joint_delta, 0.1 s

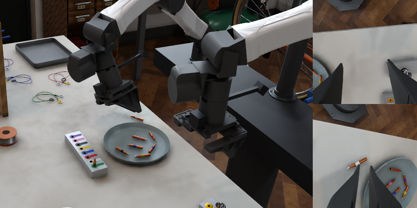R joints 17 52 63 73 64 6, 420 -107 36, -25 39 -89, -11 90 42, 17. L joints 14 27 81 75 88 18, 382 197 113, -6 -2 -100, -7 100 -1, 75. Camera 973 768 686, -49 -70 -52, -85 52 11

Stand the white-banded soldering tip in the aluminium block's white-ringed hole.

R475500528486483683499
